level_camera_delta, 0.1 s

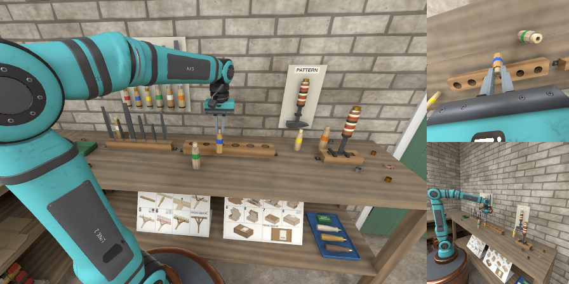R 21 336 697, 0 100 -1, -99 0 10, 14. Camera 507, -1 49 87, 100 1 0

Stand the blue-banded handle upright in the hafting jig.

R462497562501500501486
